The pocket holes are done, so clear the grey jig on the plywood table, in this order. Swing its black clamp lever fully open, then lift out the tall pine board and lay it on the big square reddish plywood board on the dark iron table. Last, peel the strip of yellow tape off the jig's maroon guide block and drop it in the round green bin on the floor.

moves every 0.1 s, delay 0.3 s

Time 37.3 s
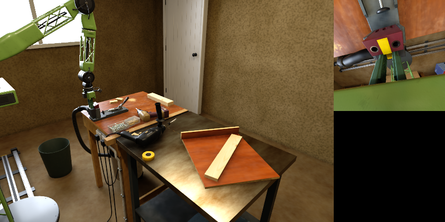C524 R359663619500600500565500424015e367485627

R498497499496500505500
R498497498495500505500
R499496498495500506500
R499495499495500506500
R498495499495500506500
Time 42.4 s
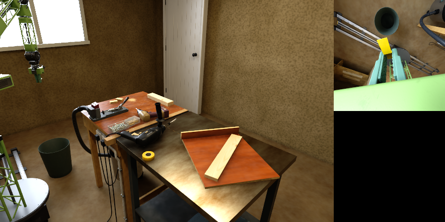C524 R208648727500600499600500492015e208469727

R499553500
R499553500
R500553500
R500553501
R499553501
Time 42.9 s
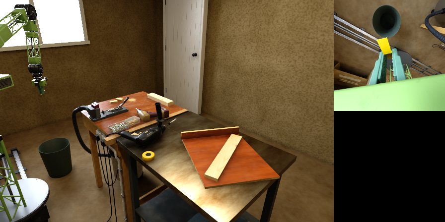C524 R208679728500600499600500493015e209504745

R499553501501499500500
R499554500
R500553500
R499553501
R499553501
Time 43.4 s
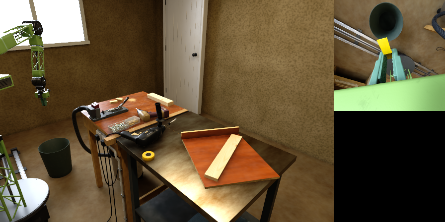C524 R207705728500600500600500493015e209529753

R499553501
R500553501
R500553501
R499553501
R499553500
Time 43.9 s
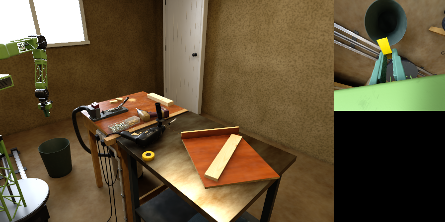C524 R207737728500600500600500493015e208565757

R499553500
R500553500
R500553501
R499553501
R499549500
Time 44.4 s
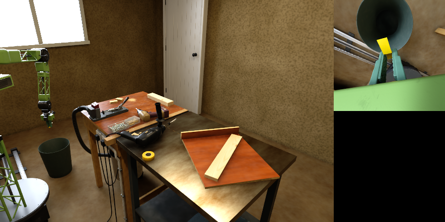C524 R207767729500600500600500493015e208594754

R499544500
R500534500
R500524500
R500512501
hold
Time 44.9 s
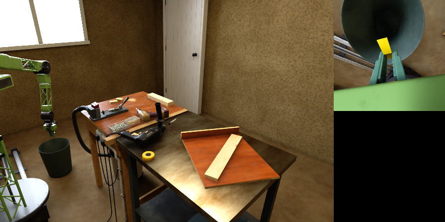C524 R206791729500600500600500493015e207614750

R500499500
R500499499500499500500
hold
hold
R500500500500500500525
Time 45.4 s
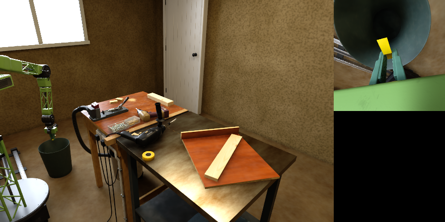C524 R206798729500600500600500494015e207620748

hold
hold
hold
R500499500500500500530
R500492498
